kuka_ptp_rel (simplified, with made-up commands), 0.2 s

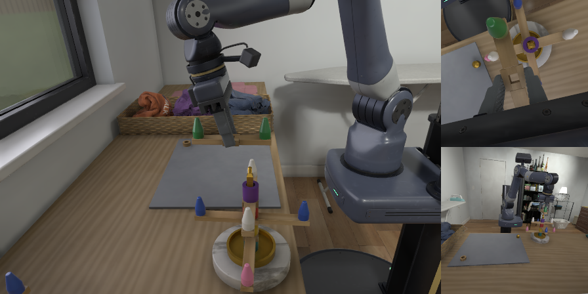R joints -28 33 65 8 95 32, 448 241 284, -25 2 -97, 7 100 0, 31. Torso joints 479. Camera 422 775 524, 8 -89 -44, -100 -6 -5

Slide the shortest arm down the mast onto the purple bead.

PTP_REL {A1 -0.89, A2 0.72, A3 1.47, A4 0.45, A5 -2.18, A6 0.91}
GRIP(19.7)
